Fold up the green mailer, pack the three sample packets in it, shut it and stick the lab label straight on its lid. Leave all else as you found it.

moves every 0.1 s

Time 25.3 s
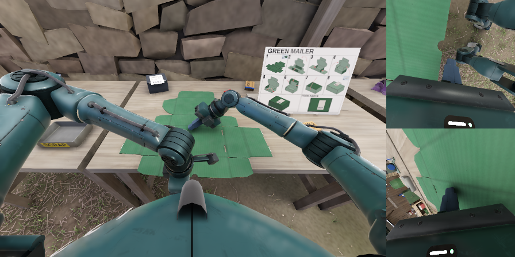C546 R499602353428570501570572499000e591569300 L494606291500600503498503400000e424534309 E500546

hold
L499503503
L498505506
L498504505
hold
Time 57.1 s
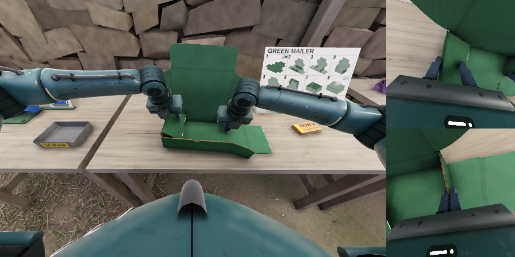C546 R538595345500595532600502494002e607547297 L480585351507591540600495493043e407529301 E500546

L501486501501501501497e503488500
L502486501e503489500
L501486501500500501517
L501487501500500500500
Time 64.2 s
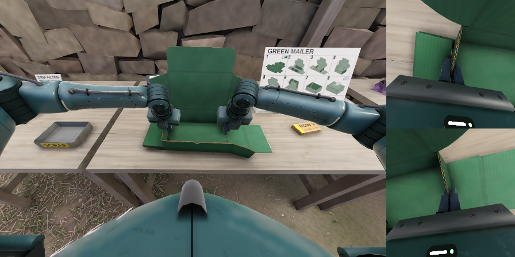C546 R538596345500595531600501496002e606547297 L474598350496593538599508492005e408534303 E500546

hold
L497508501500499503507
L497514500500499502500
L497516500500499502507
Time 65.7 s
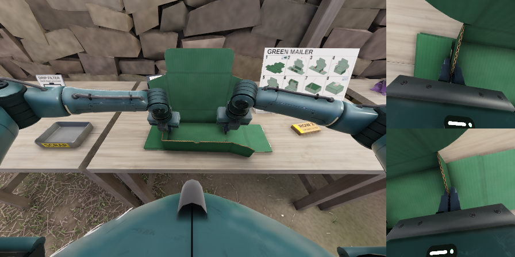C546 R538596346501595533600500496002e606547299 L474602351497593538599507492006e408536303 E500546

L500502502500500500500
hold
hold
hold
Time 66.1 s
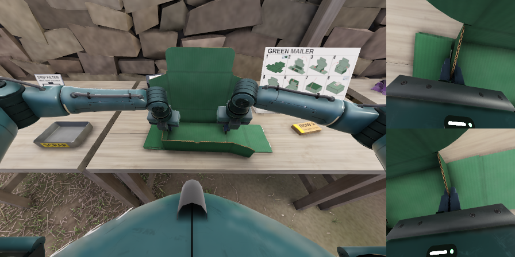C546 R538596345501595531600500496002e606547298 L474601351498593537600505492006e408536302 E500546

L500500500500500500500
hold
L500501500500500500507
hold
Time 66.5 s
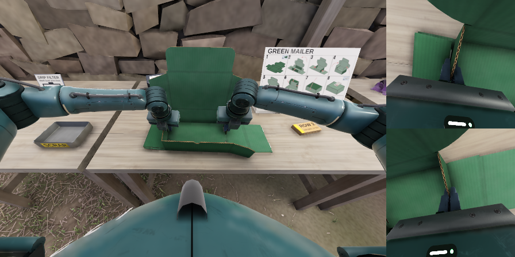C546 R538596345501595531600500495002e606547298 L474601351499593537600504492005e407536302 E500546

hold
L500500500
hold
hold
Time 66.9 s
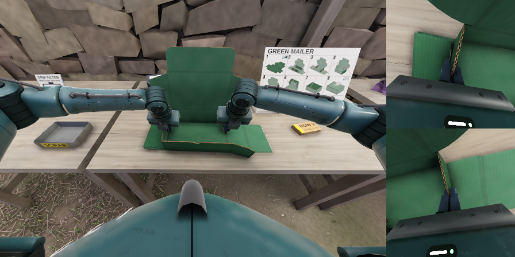C546 R538596345501595531600500495002e606547298 L474601351499593537600504492004e407536302 E500546

hold
R501500501 L500500500500500501511
R501499501 L499500500500500502500
L498496500501499506500
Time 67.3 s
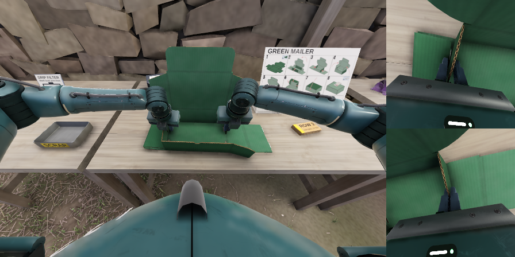C546 R538596345501595531600500496002e606547298 L474601351497593537599506492015e408536302 E500546

L497493499502499507500
L499495499501499504500
R500500501 L499499499500499501484
hold
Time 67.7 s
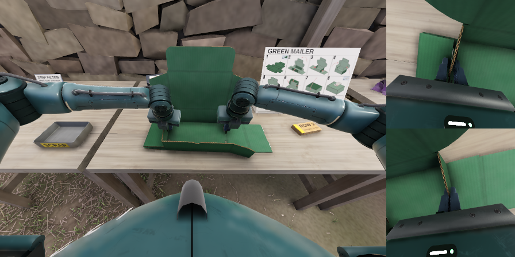C546 R538596346501595531600500496002e606547298 L473599350492592538599511493011e410534303 E500546

hold
L499500500
L497502500500500502500
hold
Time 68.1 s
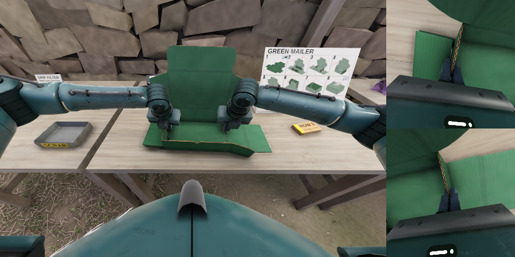C546 R538596346500595531600501496002e606547298 L474598350496592538599508492005e408534302 E500546

hold
hold
L497508500500499503507
L497514500500499502500
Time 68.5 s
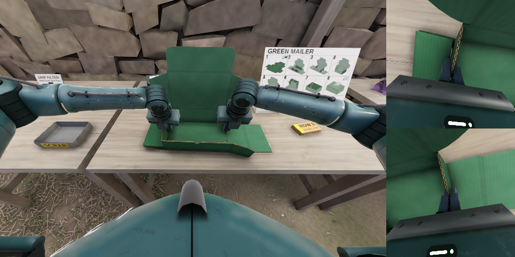C546 R538596346501595531600500496002e606547298 L474600350497592538600506493006e407535302 E500546

L497517500
L497519499499500503507
L496520499498500503507
L496519499499500503507
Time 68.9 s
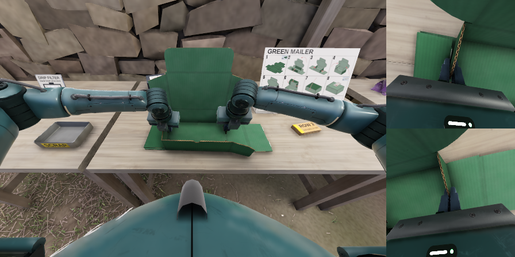C546 R538596346502594533600500496002e606547298 L474602351497593537600506493007e408537303 E500546

L497518499
hold
hold
L497521499
L497524499
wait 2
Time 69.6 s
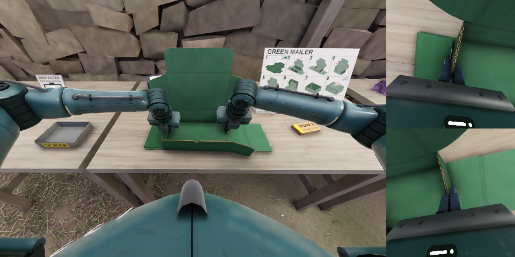C546 R538596346502594533600500496002e606547299 L474602351497593538599506492007e408537303 E500546

hold
L497522499500499502511
L497519499500499502513
L496517499
L493511500501499502506
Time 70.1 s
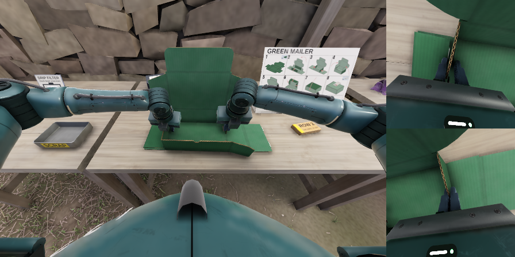C546 R538596346501595531600500496002e605547298 L475602351497593537599507492018e408537303 E500546

Re501501499 L492493500e497492498
L493472500501499501509e493483496
L496454500e493477495
L495451499502499499513e492475493
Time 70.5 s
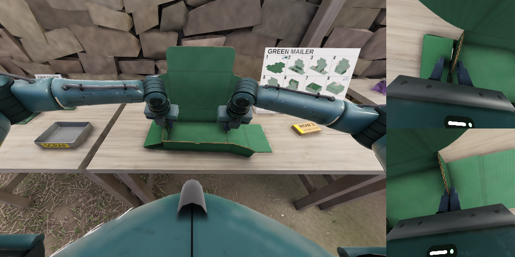C546 R538596346501595531600500495002e606547298 L473592350496593537599508493031e407531301 E500546

L493452499501498498500
L492455498500497497510
L493464497500498497500
L494475498500498498500
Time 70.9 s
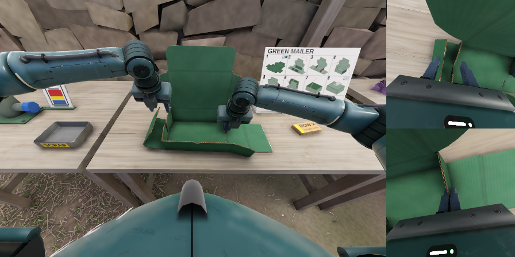C546 R538595346501595532600500495002e606547298 L470572349498593538600504496050e403523298 E500546

L497487499
L499496500
hold
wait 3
L501500500
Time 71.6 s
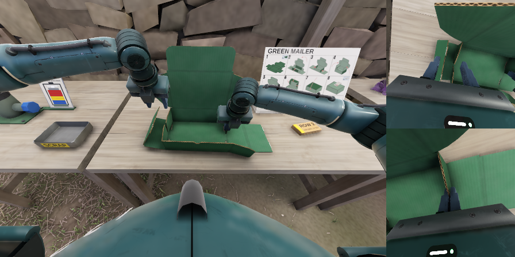C546 R538595346501595531600500495002e606547298 L469569349498593538600503497050e402522297 E500546

hold
hold
hold
L496500500499500489514
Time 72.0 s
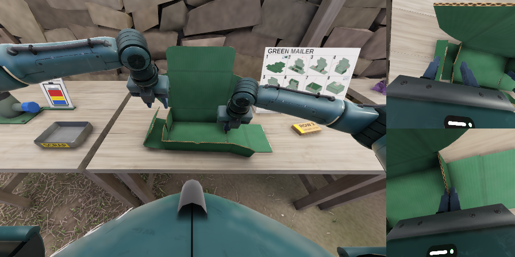C546 R538595346501595531600500495002e606547298 L469569349500593538600501497050e402522297 E500546

L493501501499500479528
L489502501499501475500
L491501501498501474529
L491500502498500474500e472517471
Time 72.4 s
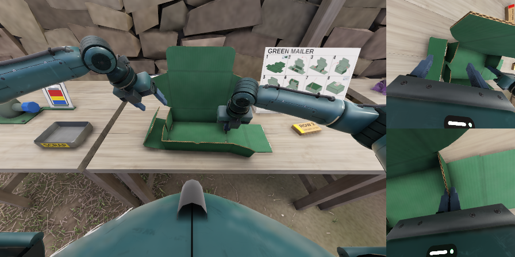C546 R538595346501595531600500496002e606547298 L465569349534587536593464497085e388530287 E500546

L490499502499500475525
L490499501499500475500
L490501501499500476511
L491514501499500483500
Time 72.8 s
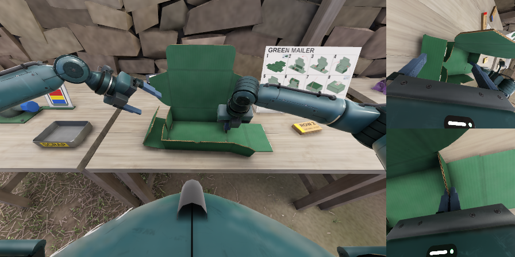C546 R538594346501595531600500495002e606547298 L461569350563570535575434497110e379537275 E500546

L494529501500500490500
L498541501500500495500
L500545500
L502536499
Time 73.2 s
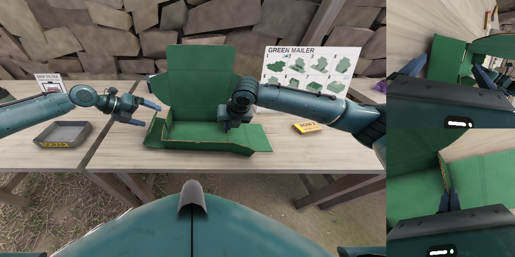C546 R538594346501595531600500495002e606547298 L460586350567566535571429497110e378545271 E500546

L505522499e502504502
L509511499e504499506
L513505499
L513503499
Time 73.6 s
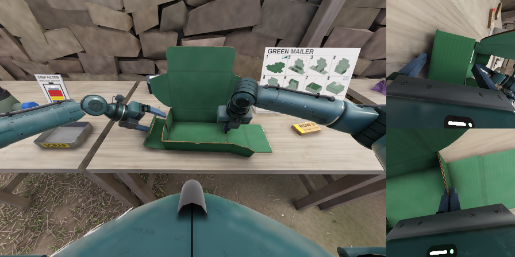C546 R538596346501595531600500495002e606547298 L464591350567566535571429497110e379547273 E500546

L512500499
L511496499
L510492499
L509489500
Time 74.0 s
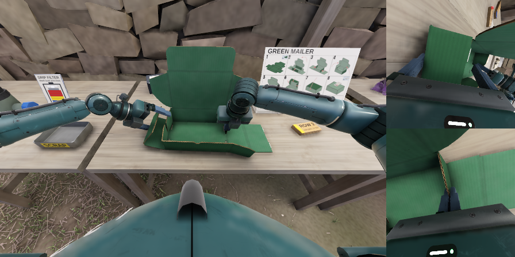C546 R538596346501595531600500495002e606547298 L468589349567566535571430497110e381546276 E500546

L510487500
L511485500500500501500
L512486499500500502494
L512491499500501505500
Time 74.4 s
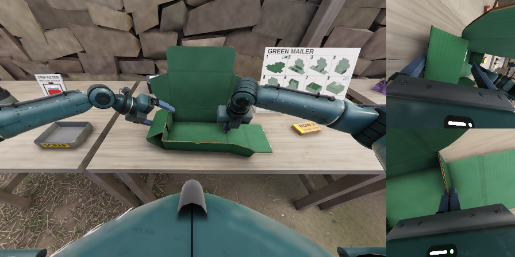C546 R538595346501595531600500495002e606547298 L473583349565568535573431497104e382544279 E500546

L512497499500501508486
L511500500501500512500
L512503499501500515483
L511504499501500516500
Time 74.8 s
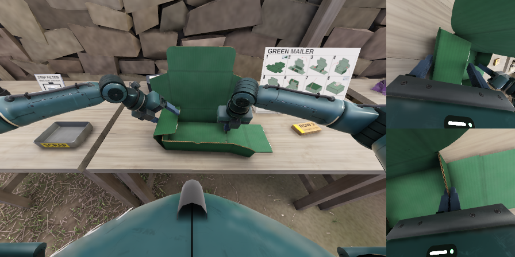C546 R538596346501595531600500495002e606547298 L478584349551578535584447497079e388540286 E500546

L510505499501500515485
L508504500501500513500e517488518
L506503500500500510494
L503502500500500506500
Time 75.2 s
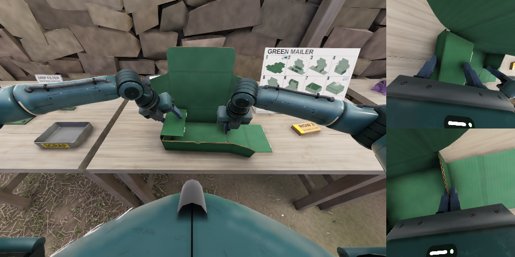C546 R538596346501595531600500495002e606547298 L481585349536586536593462496065e395536293 E500546

hold
hold
L500504500501501511500
L501507500501501523500
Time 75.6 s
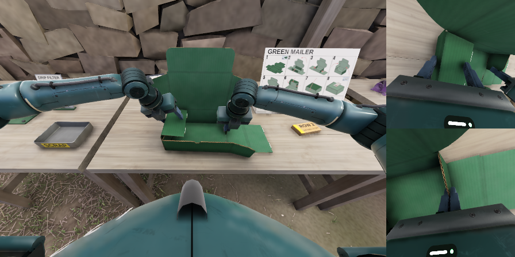C546 R538596346501595531600500495002e606548298 L481585349527589537596473495065e398535295 E500546

L501508500501500527500
L497510500501500524497
L495518500500500516500e521494511
L492526500498499508490
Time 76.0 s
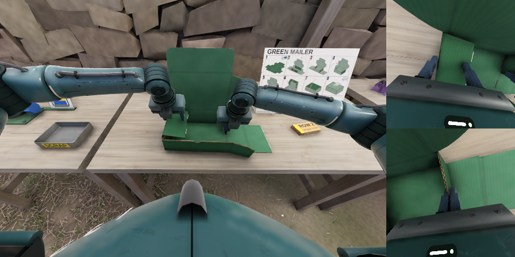C546 R538596346501595531600500496002e605548298 L482584350506592540600496494061e409528303 E500546

L488532500
L486536500497499505482
L485536500
hold
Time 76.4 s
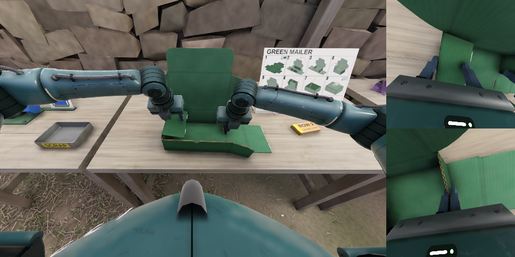C546 R538596346501595531600500496002e605548299 L482585350509591541600493494059e407529302 E500546

hold
R499502502499500500500 L499502503499500500510
hold
L501505502500501502504
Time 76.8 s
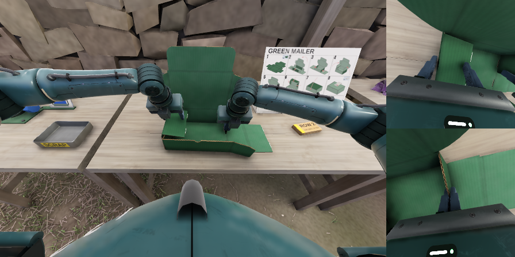C546 R538596346501595531600500495002e606547298 L482584350511591541599490494067e406529301 E500546

hold
hold
hold
hold
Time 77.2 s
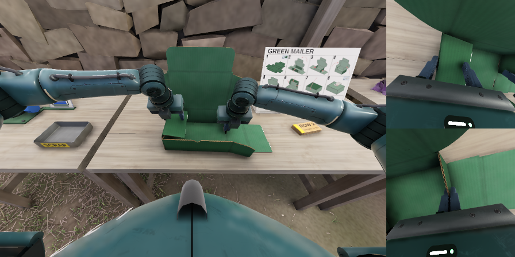C546 R538596346501595531600500496002e606547298 L482584350510591541599492494060e407529301 E500546

L498500499496500488508
R500502500500500500500 L498498498493502475511
L497497496491512476500
L497498493492524484503
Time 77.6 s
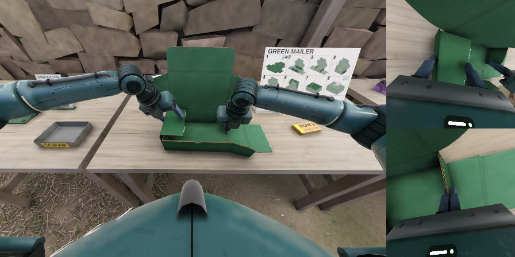C546 R538596346501595531600500496002e606548298 L481584348540587528592463484074e397535295 E500546

L497499492493530493500
L497501492494529501500e506502505
L499502495498520507500e510494509
L500503497502510509497
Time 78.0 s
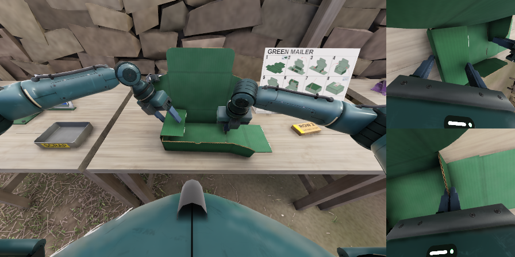C546 R538596346501595531600500496002e606547298 L480584345544590508582464456073e397537295 E500546

L500504499503504508500
L500502500503501506500
hold
L500501500501500501500
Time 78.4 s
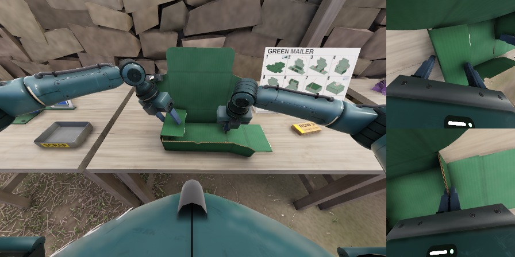C546 R538596346501595531600500496002e606548298 L480585345537592510584471454071e399535296 E500546

hold
hold
L501502500499500500500
L500504500498499500506
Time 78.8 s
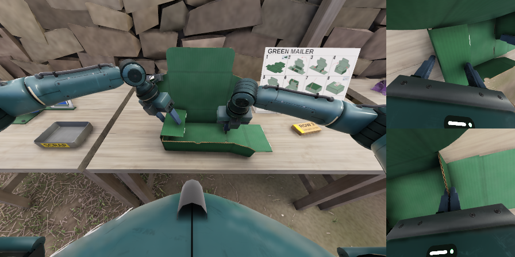C546 R538596346501595531600500496002e606548298 L480585345537592510584471454073e399535296 E500546

L498505498497491503500
L495504495496481506507
L494503492495473507500
L494502490494468506508
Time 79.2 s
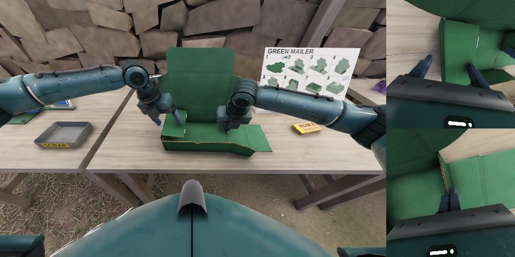C546 R538596346501595531600500496002e606548298 L478586343527595513596476484088e399533297 E500546

L494502488493466505500e502490501
L496502487493465503508e503489501
L497502486493465502500
L499501485493466501508
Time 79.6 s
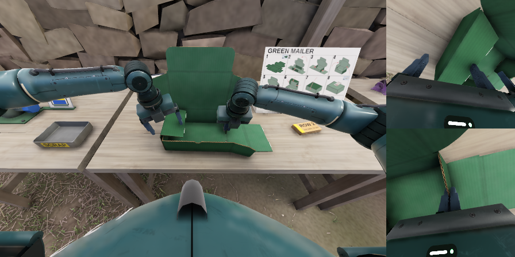C546 R538596346501595531600500496002e606547298 L477586337516598514591480536105e400529297 E500546

L502501485493467500500
L504500486494468500500
L505501488496470499500
L507501489497472499500
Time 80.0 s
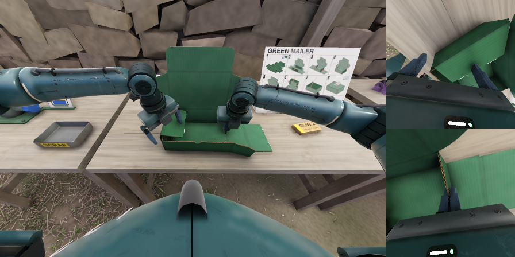C546 R538596346501595531600500496002e606547298 L479586331511598515565482574109e402528298 E500546

L508502492498474499500e511494506
L509502494498477500495
L507501497499482500500
L505502498499488501500
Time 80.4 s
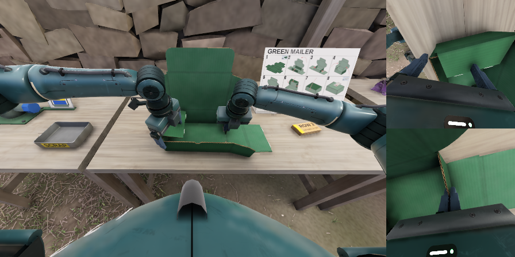C546 R538596346501595531600500496002e606548298 L482586329507598517540482590104e406526301 E500546

hold
L501502500499498500500
hold
hold
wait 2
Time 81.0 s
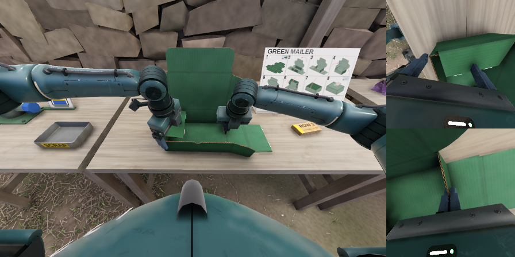C546 R538596346501595531600500496002e606548298 L483586329506598517536482591104e407526301 E500546

L500502501499501500494
L500502502499502500500
L501503503499502500490
L500504503499503500500
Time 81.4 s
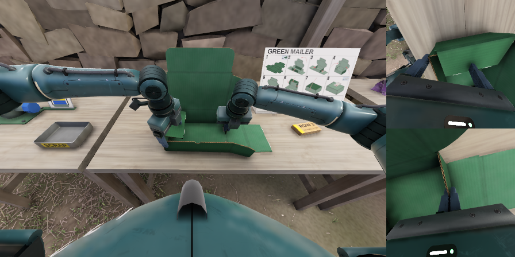C546 R538596346501595531600500496002e606548298 L483587330507598517538482591093e407527301 E500546

L500505504498503500496
L501506504497502501500
L501506502496501502497
L500506501495499502500
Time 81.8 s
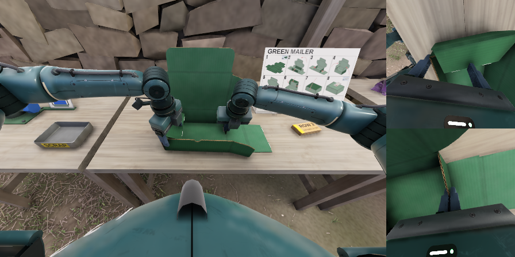C546 R538596346501595531600500496002e606548298 L483589331506599513541486590086e409528302 E500546

L499507501494498502500
L499507501494497502500
L498507501495496502500
L497507501496495502500
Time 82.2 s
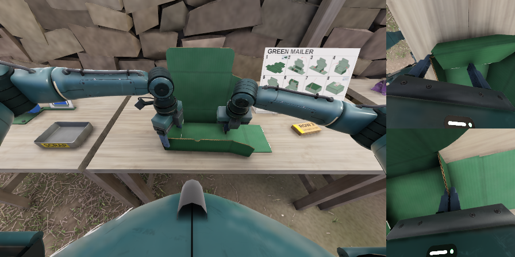C546 R538596346501595531600500496002e606548298 L483591331503600505537494593086e411529304 E500546

L497508501496494502497
L496507501497493502500
L496506501498492501500
L497505500498492501500
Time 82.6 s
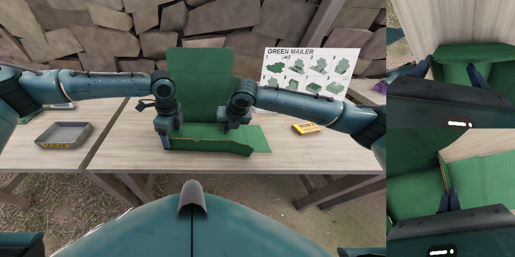C546 R538596346501595531600500496002e606548298 L481593331500600501528499596083e412530304 E500546

L497505500498492501500
hold
L499501501499498500497
L499500501500500500497
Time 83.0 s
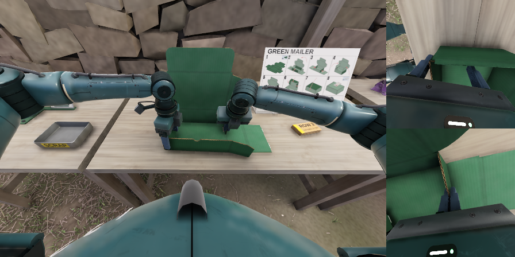C546 R538596346501595531600500496002e606548298 L481595331500600499521501598080e412531304 E500546

L500501500500500500500
L500501500
hold
hold
L498501501500498500500
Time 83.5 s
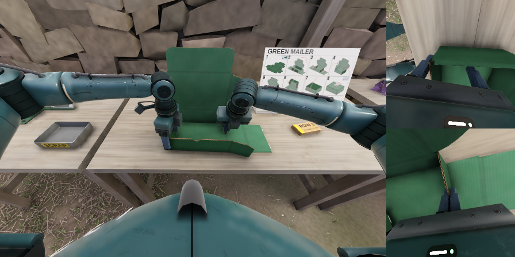C546 R538596346501595531600500496002e606548298 L481595331500600499521501598080e412531304 E500546

L495502501500497500509
L493502499500503500500
L491502498500511500509
L490501499500518500500e493497496
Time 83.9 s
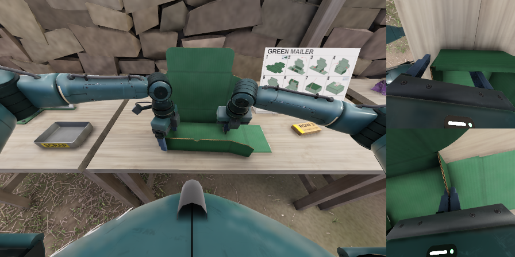C546 R538596346501595531600500496002e606548298 L478595331500600499527501596095e410532303 E500546

L489500501500522500495
L491500504500522500500
L493501507500521501485
L496501511502521503500
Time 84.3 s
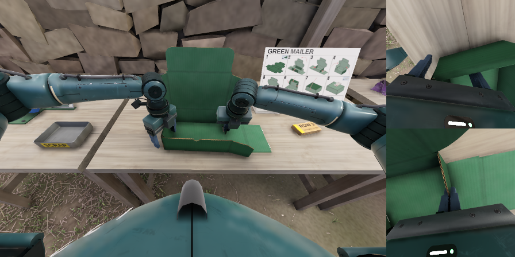C546 R538596346501595531600501497002e606548298 L475595332500600500556500583081e407531302 E500546

L499501513504520505479
L501501514505523506500
L501502515507526506478
L501502515509529505500e505496502
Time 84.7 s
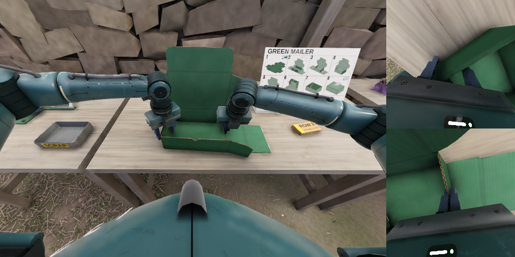C546 R538596346501595531600501496002e606548298 L474596338494599508581500558052e411531304 E500546

L501503515510531505483e501495500
L501503515511531504500e497496498
L502504515511530503493
L503504517511526504500
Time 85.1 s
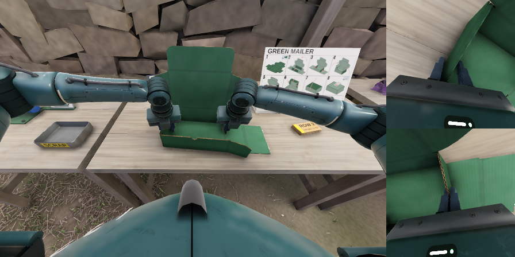C546 R538596346501595531600500496002e606548298 L475597345496596527599500515031e409529303 E500546

L503506517510522506490
L501506512507513505490
L498505504503504503490
L497505501500500502490
